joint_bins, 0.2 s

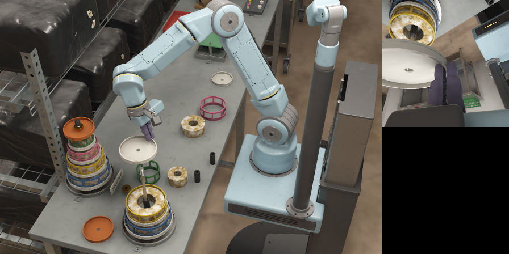R joints 7 23 47 102 -26 84 37, 411 236 292, -29 11 -95, -37 -93 0, 2. Torso joints 515. Base. Camera -85 1289 1382, 24 -70 -68, -95 -30 -3

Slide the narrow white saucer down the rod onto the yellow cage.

111 131 132 123 124 131 132 0 128 128 128 128
